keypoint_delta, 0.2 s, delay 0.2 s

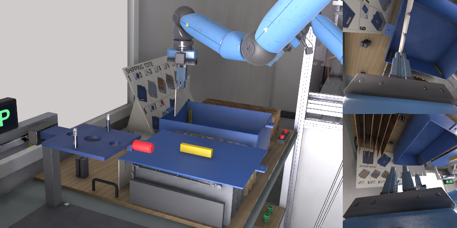R 370 240 1473, -65 75 -12, 17 0 -98, 16. L 44 305 1321, 0 100 0, 97 0 -23, 2. Base. Camera 549, 1 30 95, 100 -3 0

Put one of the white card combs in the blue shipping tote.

R500500500 L494525501494500502504500503 B500500500
